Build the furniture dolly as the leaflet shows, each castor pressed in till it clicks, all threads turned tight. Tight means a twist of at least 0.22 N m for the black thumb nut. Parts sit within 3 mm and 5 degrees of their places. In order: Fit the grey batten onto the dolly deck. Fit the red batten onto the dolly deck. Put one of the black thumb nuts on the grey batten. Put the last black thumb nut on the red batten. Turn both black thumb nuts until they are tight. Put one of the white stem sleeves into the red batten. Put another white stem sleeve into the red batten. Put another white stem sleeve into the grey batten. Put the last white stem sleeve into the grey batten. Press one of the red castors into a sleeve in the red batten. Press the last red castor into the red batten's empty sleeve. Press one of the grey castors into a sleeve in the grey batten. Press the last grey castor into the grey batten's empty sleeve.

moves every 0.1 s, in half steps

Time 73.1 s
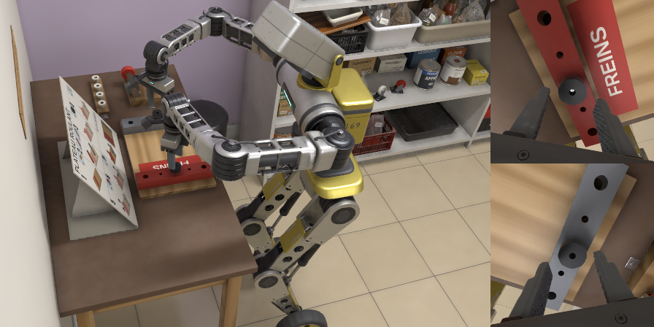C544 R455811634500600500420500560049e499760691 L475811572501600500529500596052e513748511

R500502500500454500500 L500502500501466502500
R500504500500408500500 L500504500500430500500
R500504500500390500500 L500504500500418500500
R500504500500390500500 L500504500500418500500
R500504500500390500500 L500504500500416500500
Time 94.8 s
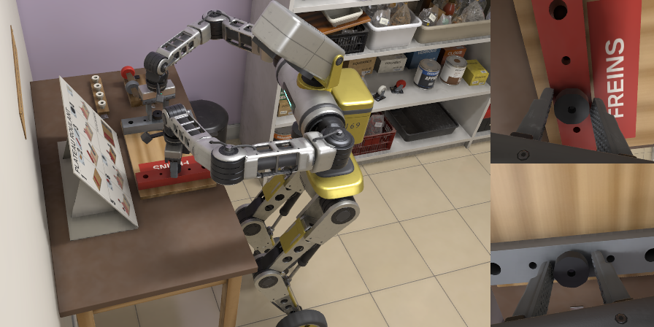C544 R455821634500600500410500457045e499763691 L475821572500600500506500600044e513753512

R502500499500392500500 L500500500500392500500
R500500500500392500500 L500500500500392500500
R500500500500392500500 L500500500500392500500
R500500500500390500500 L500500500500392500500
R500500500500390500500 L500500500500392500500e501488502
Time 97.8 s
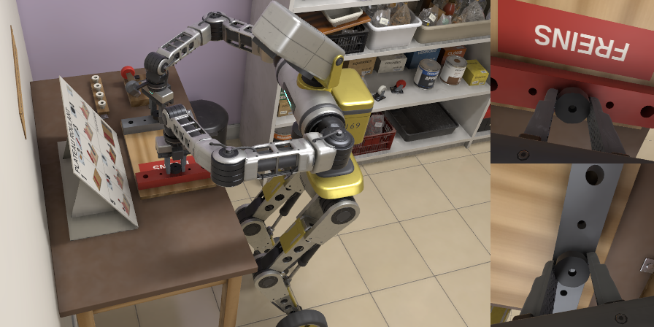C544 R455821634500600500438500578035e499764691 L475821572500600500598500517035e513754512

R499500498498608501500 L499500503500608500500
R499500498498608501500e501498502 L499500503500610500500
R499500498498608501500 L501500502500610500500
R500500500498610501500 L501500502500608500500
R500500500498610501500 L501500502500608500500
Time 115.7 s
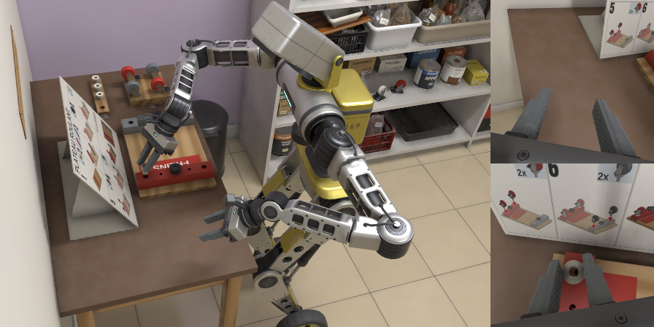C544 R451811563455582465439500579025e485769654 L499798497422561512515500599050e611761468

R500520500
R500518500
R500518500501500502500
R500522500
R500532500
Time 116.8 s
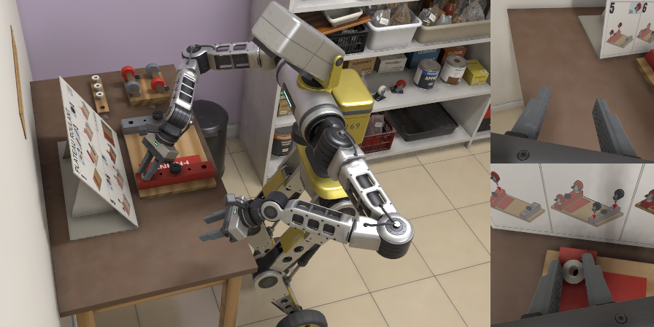C544 R451821563454582465439500579024e486774654 L499798497422561512515500599050e611761468

R500502500500500500516
hold
hold
hold
R496490506
R489474519500502500500
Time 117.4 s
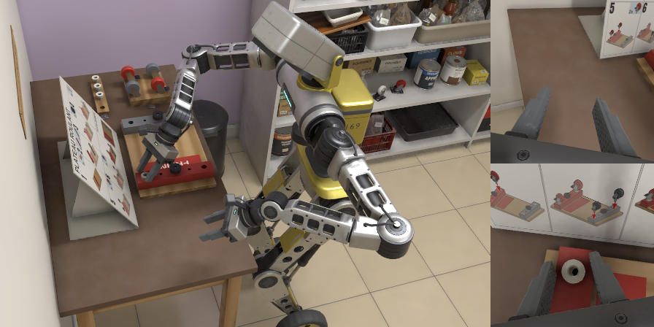C544 R451820564454582465439500579040e486774655 L499798497422561512515500599050e611761468

R476468542500508500500
R463478571500514500500
R453490588500516500500
R450496595500518500500e516488561
R450500595500518500500e518484562
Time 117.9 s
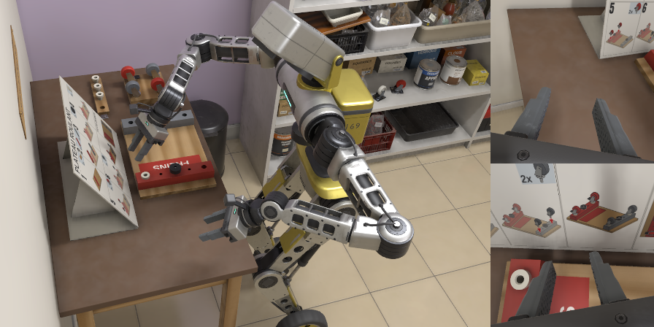C544 R441815583450582471449500586040e488770668 L499798497422561512515500599050e611761468

R450502595500518500500e520490557
R451502596500518500500
R449502597500518500500
R450502595500518500500
R450502595502518499500
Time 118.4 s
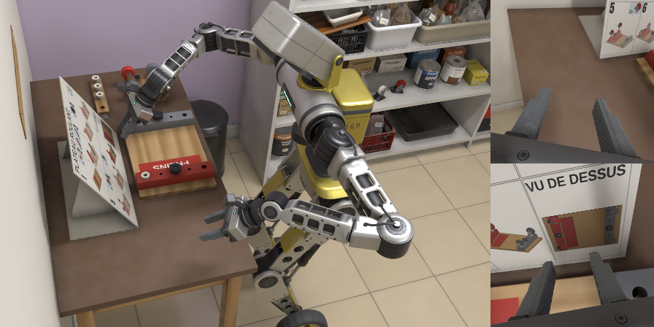C544 R428816608446582479464500593040e494769682 L499798497422561512515500599050e611761468

R450500595502518499500
R451502596500518500500
R451502596500518500500
R451502596500518500500e511488519
R452500594501518502500
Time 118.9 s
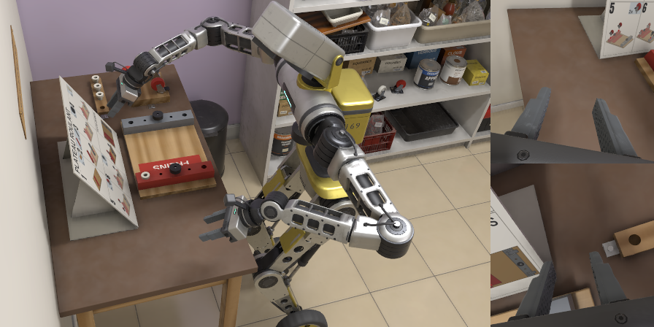C544 R414816634444582489480500598040e499767689 L499798497422561512515500599050e611761468

R451500596501518502500
R452502596500518500500
R452502594500518500500
R455500583500516500500
R465500567500512500500
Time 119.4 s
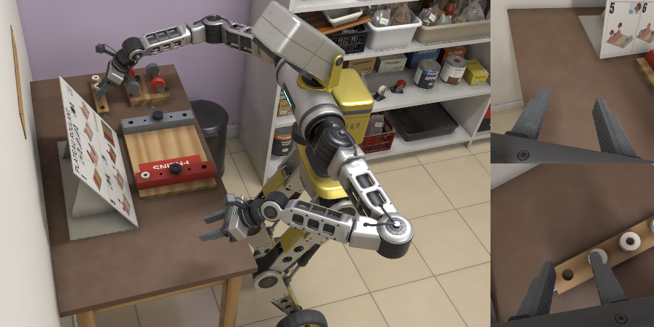C544 R403816658443582497495500600040e499767690 L499798497422561512515500599050e611761468

R479500543501508502500
R492500520
R497500504
R500500500500500500500
hold
hold
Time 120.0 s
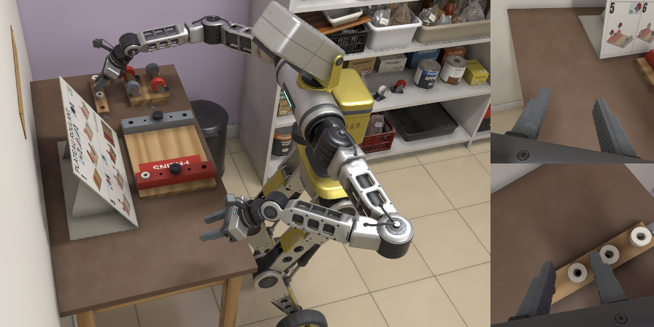C544 R399816665442582500500500600040e498767689 L499798497422561512515500599050e611761468

R500514500
R500530500
R500536500
R500530500
R500522500
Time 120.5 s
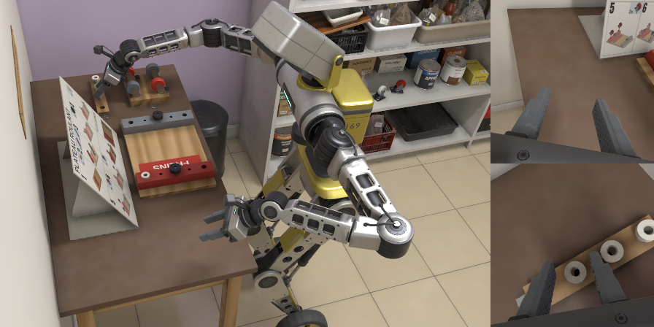C544 R399823665442582500500500600040e498769688 L499798497422561512515500599050e611761468

R500518500
hold
hold
hold
R500500500500500500460
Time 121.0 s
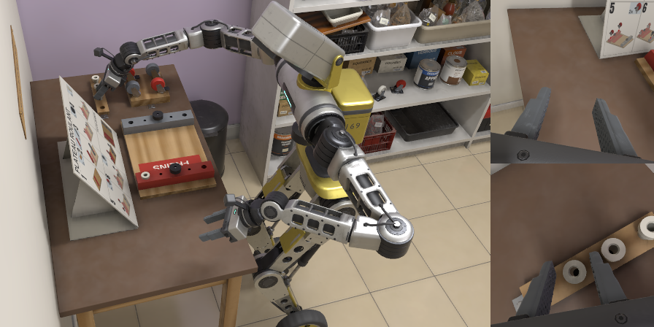C544 R399825665442582500500500600038e498770688 L499798497422561512515500599050e611761468

hold
hold
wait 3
R503472496
R509446491500496500500
R533440467500484500500
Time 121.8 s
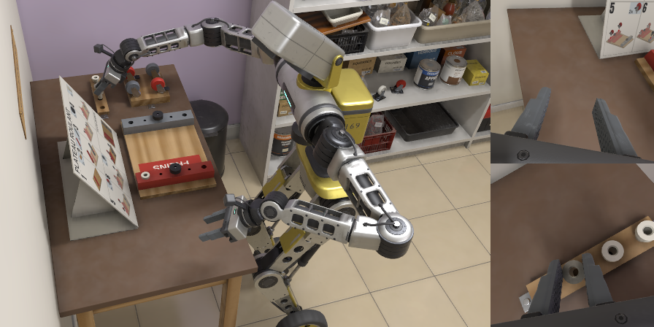C544 R399821665442582500500500600024e499768689 L499799497422561512515500599050e611761468

R559454443500472500500
R576472426500466500500
R585488422499464498500
R586496419499462498500e527488529
R586498419499460498500
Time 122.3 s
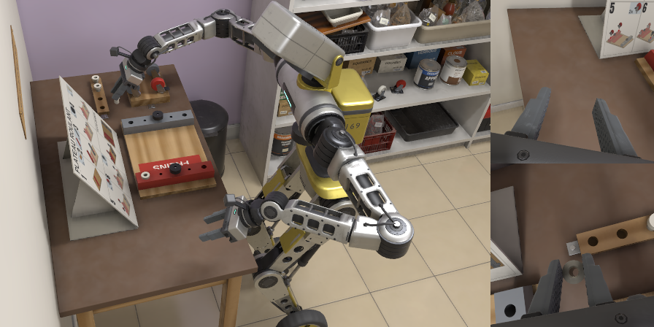C544 R417812648444582485473500596024e507765699 L499799497422561512515500599050e611761468

R586498419499460498500
R588500419499462498500
R588500419500462500500
R587500421500462500500
R587498421499462498500
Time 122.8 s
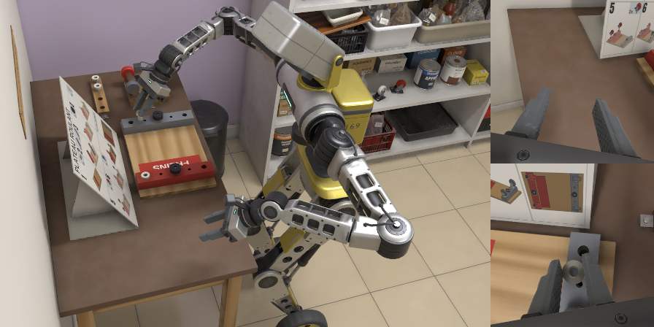C544 R440812626453582466441499580024e510765702 L499798497422561512515500599050e611761468

R587498421499462498500
R588498420500462500500
R588498420500462500500e481500483
R587498421499462498500
R587496423499462498500
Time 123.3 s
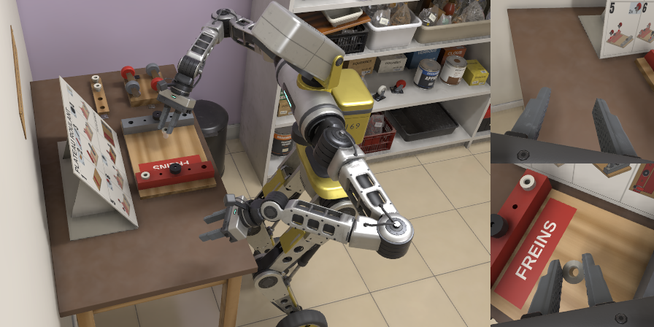C544 R466811603470582451415500552024e506765698 L499799497422561512515500599050e611761468

R587498423500462500500
R587498423500462500500
R588498425500462500500
R586496428500464500500
R571498440500470500500e465504446
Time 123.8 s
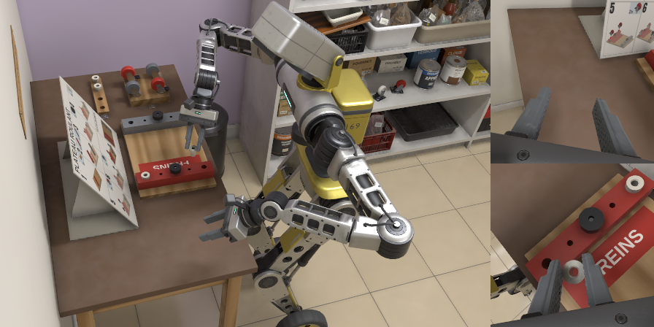C544 R490810583488582444402499519024e497769686 L499798497422561512515500599050e611761468

R553498453499478498500e473500457
R530498475499486498500
hold
hold
hold
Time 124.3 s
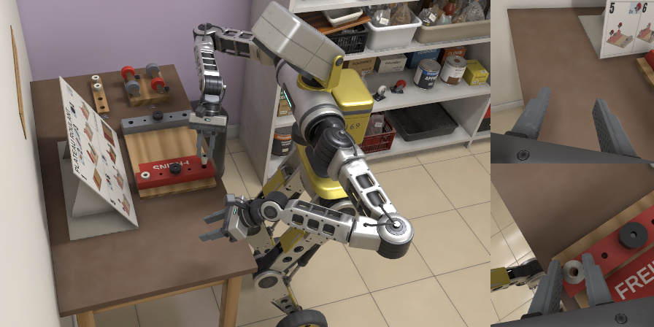C544 R497810577495582443400500508024e493769680 L499798497422561512515500599050e611761468

hold
R500508500
R500516500
R500520500
R500520500
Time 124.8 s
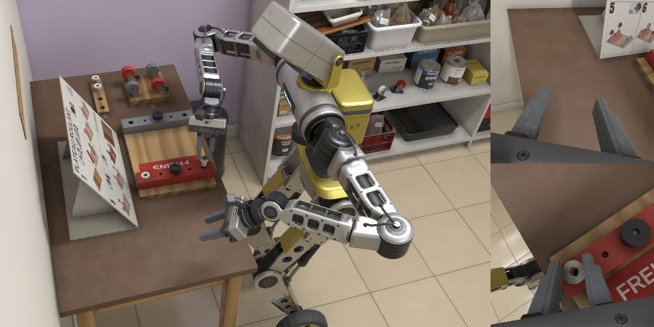C544 R497813576495582443400500508024e493771680 L499798497422561512515500599050e611761468

R500518500
R498518501
R500522500
R500528500
R500522500
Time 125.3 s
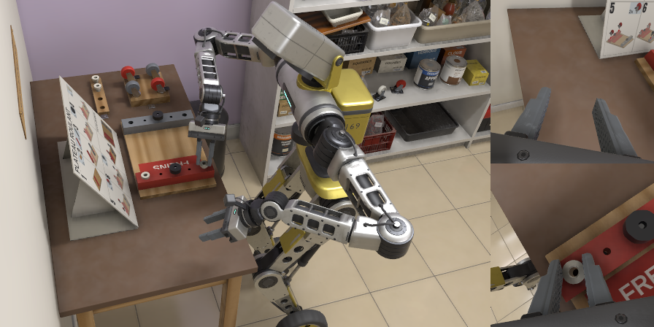C544 R497819577496582443400500508024e494774680 L499799497422561512515500599050e611761468

R500516500
R500508500
hold
hold
R500502500500500500516
hold
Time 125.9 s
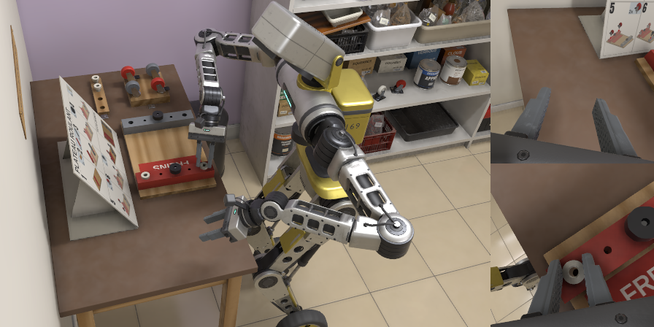C544 R497820577495582443400500508024e494775680 L499798497422561512515500599050e611761468

hold
R500500500
R494490505500504500500
R485474514500508500500
R465468530499518503500
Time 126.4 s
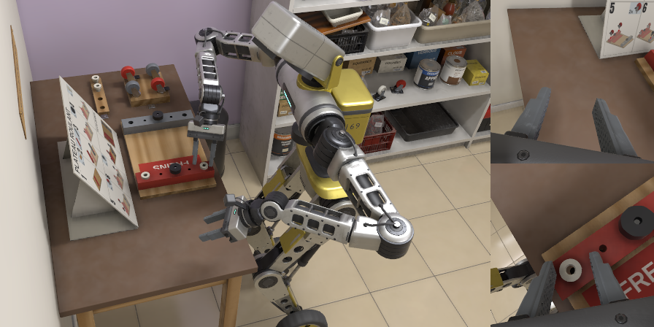C544 R495818578494582443401500511040e495773682 L499798497422561512515500599050e611761468

R445478548499528503500
R433490560499536503500
R429496565499538503500e534484548
R429500565499536503500e534486544
R427502566499536503500e532486540
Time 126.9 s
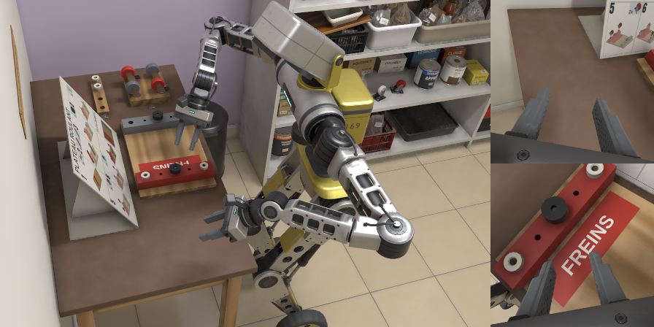C544 R480815592476581446407498538040e503769694 L499798497422561512515500599050e611760468

R430502567499538503500
R430500567497538504500
R430502567497538504500
R430500567499538503500
R432500566499536503500
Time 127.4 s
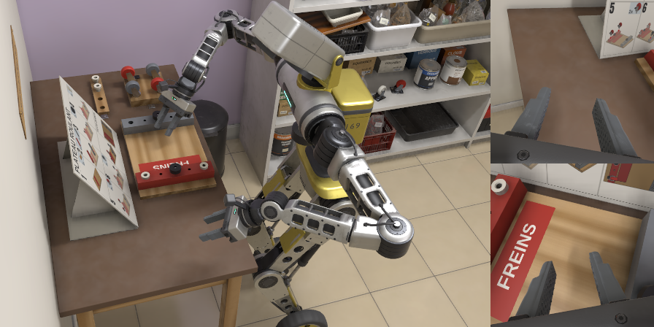C544 R459815611456579458429497570040e510767702 L499798497422561512515500599050e611761468

R432500566499536503500
R432502567500538504500
R432502567500538504500
R432500567499538503500
R432500567499536503500e497494499
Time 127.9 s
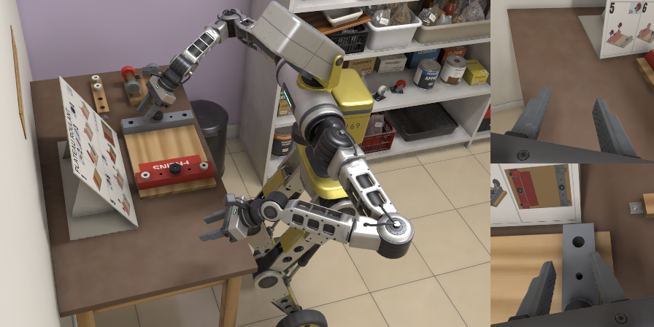C544 R441816630442577475457496590040e513767703 L499798497422561512515500599050e611761468

R432500567499536503500
R432500567499538503500
R435500568497538504500
R435500568500536504500
R435502568499536503500
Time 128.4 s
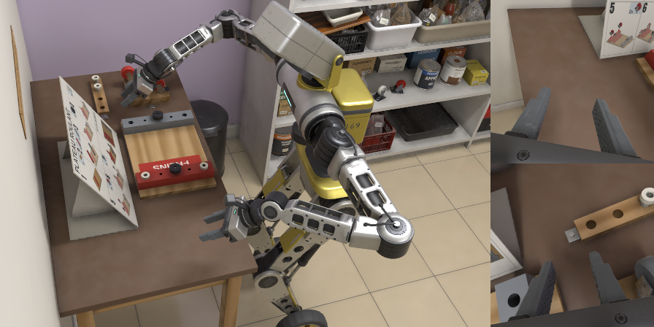C544 R423816648435576496490497599040e510768701 L499798497422561512515500599050e611760468

R435500568499538503500
R435500568499538503500
R435500568499538503500e470502470
R437500568500536504500e469500468
R439500567500536504500
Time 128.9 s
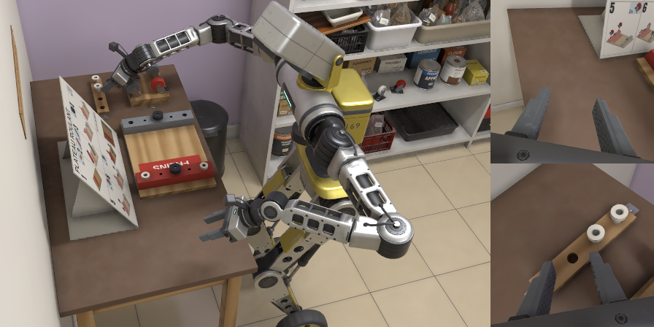C544 R405816667435574518525499597040e503769694 L499799497422561512515500599050e611761468

R445500561499534503500
R455500550499528503500
R471498532499518503500
R486498513
hold
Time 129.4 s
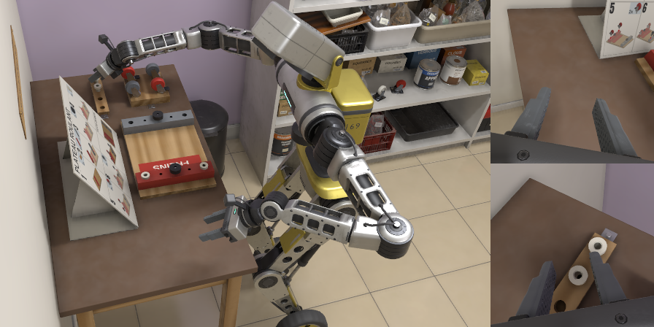C544 R395816678439573530545500589040e496770686 L499798497422561512515500599050e611761468

hold
R500516500
R500532500
R500536500
R500530500
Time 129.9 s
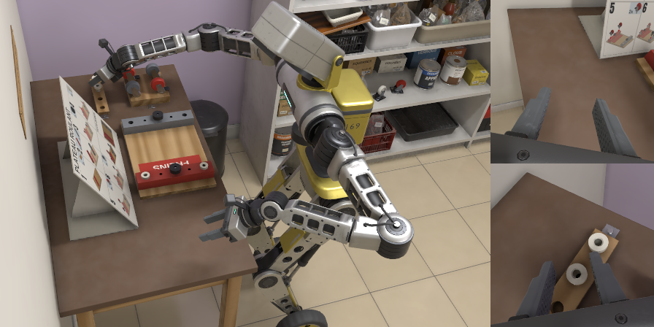C544 R395821678439573530545500590040e496772685 L499798497422561512515500599050e611761468

R500522500
R500516500
hold
hold
R499500498
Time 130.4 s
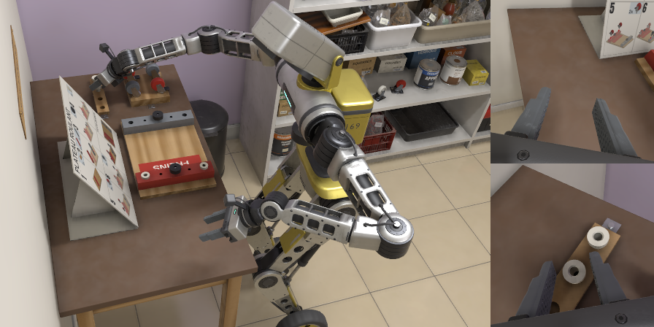C544 R395825678439573530544500590040e496773684 L499798497422561512515500599050e611761468

R499500498500500500460
R500500500
hold
hold
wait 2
R503476496500498500500
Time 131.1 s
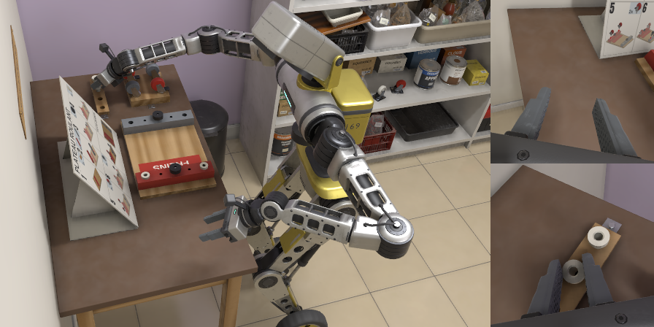C544 R395825678439573530544500590024e496773684 L499798497422561512515500599050e611761468

R508454489500496500500
R527452463500484500500
R544466435500472500500
R556478418500466500500
R561484414500466500500
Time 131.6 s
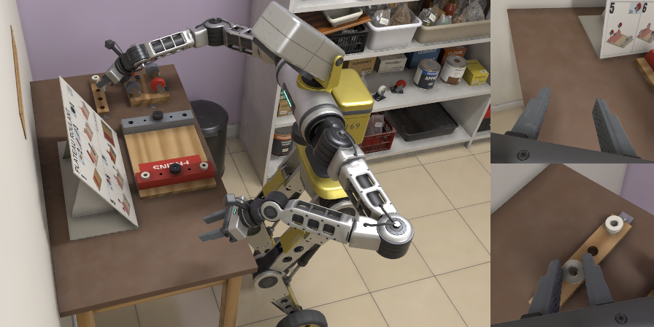C544 R404815666434573519528500596024e502770692 L499798497422561512515500599050e611761468

R560488412499464498500e522486527
R560490412499464498500
R560490412500464500500
R563492413500464500500
R561490414500464500500
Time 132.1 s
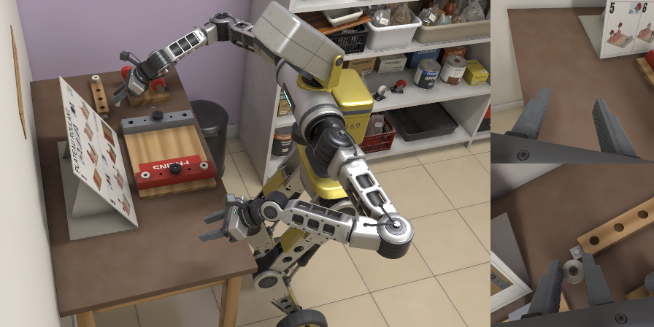C544 R418812644431573499499500600024e506768698 L499798497422561512515500599050e611761468

R560490416499466498500
R549490430499472498500
R536494450500480500500
R520496473500488500500
hold
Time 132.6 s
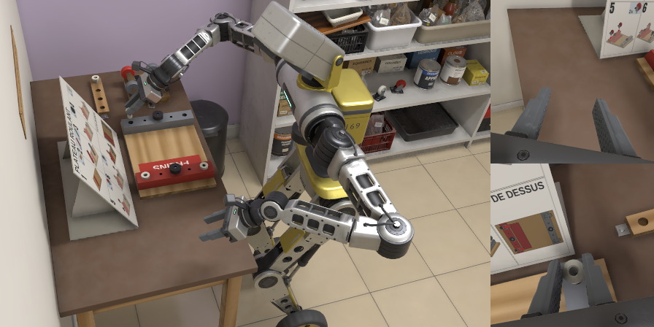C544 R432810626434573482473500596024e506768698 L499798497422561512515500599050e611761468

R499500498
hold
R500502500
R500508500
R500516500
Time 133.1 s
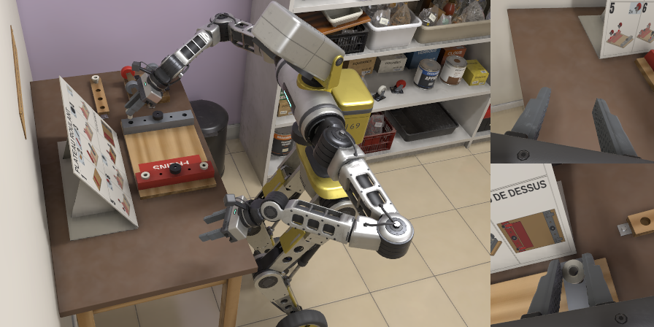C544 R432810626434573481473500596024e506769697 L499798497422561512515500599050e611761468

R500520500
R500518500
R500516500
R500518500
R500524500
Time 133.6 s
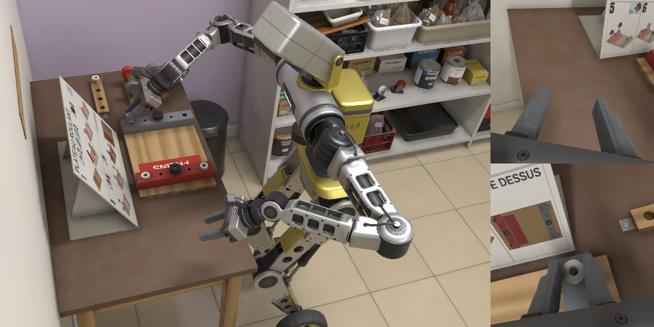C544 R431814626434573481473500596024e506770697 L499798497422561512515500599050e611761468

R502532499
R500540500e498506496
R500544500
R503546501
hold
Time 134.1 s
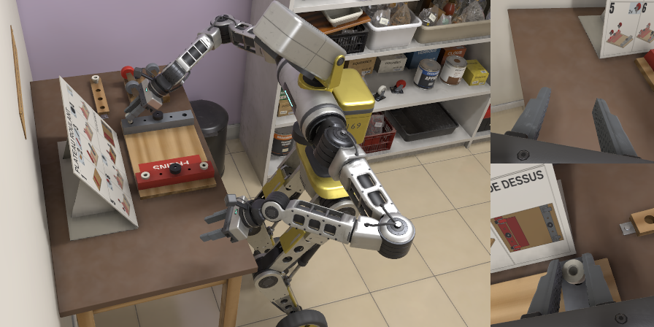C544 R431815626431570481473499596025e506770697 L500798497422561512515500599050e611760468

hold
hold
R503526505
R500510504
R498490505
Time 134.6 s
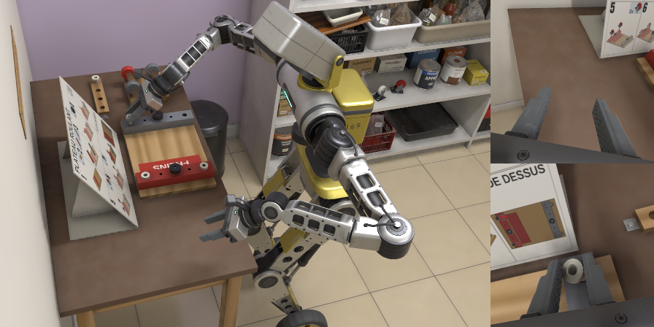C544 R432816625433572480472500596025e506770697 L500799497422561512515500599050e611761468

R500474504
R501466502
R500472504
R500484504
hold
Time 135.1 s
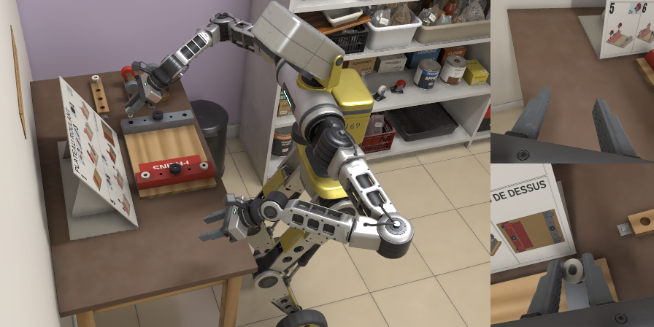C544 R432810626434573481473500596025e506768698 L499798497422561512515500599050e611761468

hold
hold
R500510500
R500518500
R500520500
R500518500
